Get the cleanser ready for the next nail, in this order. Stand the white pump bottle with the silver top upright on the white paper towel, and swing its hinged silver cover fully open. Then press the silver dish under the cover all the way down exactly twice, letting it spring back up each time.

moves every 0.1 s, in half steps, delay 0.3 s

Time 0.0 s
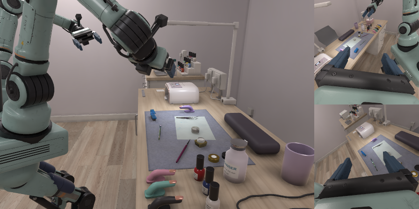C518 R502526409522545586592520466094e433464394 L420511514558538428418529450094e337469503

hold
R505502496498502501500
R511506489496504501500
R524516474493510503500
R541526455487516505500
R561538434481524507500
R577546415476530511497
R587554403473536512500
R593556396471538513500
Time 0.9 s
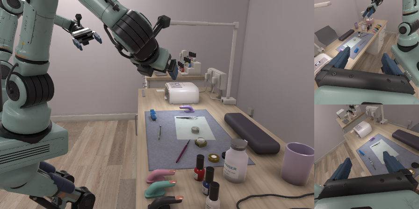C518 R504527406525548584590520462094e434465393 L420511514558538428418529450094e337469503

R594558394470538511500
R596558391468538512497
R596560391468540512500
R594560394468540512500
R590564400468540512500
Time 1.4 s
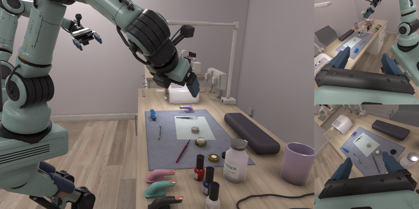C518 R520537389537563568579518441091e442470388 L420510514558538428418529450094e337469503

R588568409470540511500
R577574426470538511500
R565576445474534510500
R547568467477528507500
R533554485482520505500
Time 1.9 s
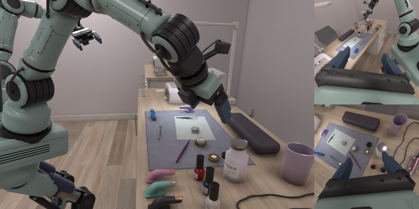C518 R537548369545578544560510421088e452478384 L420510514558538428418529450094e337469503

R519536495
hold
R504510500498504501500
hold
hold
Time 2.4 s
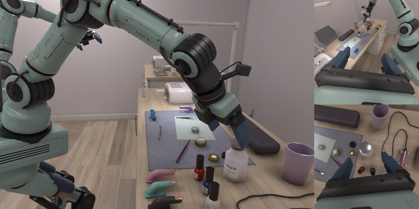C518 R546560362547585524545501411088e459484384 L420511514558538428418529450094e337469503

hold
R500502500
R503508503
R509518507
R520540514
R531560520
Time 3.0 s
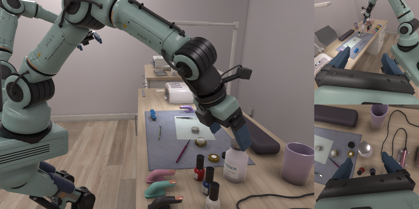C518 R547561363547585523544500410088e459484384 L420511514558538428418529450094e337469503

R542580527
R547588529
R544584526
R540574521
R530556517
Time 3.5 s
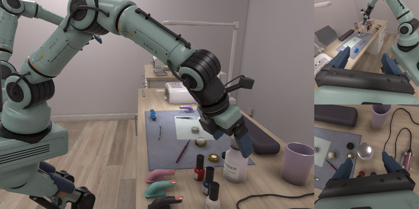C518 R551569365547585523544500410088e463488384 L420511514558538428418529450094e337469503

R523542510
hold
R508514503
hold
R501502502500500500460
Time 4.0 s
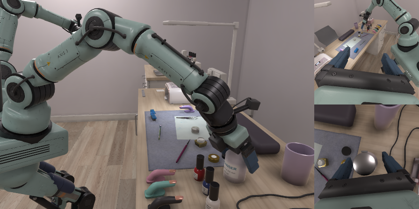C518 R558582369547585523544500410088e470498384 L420511514558538428418529450094e337469503

R500500500500500500460
R500500500500500500460
R499500498500500500460
R499498498500500500490
R499488498500500500490
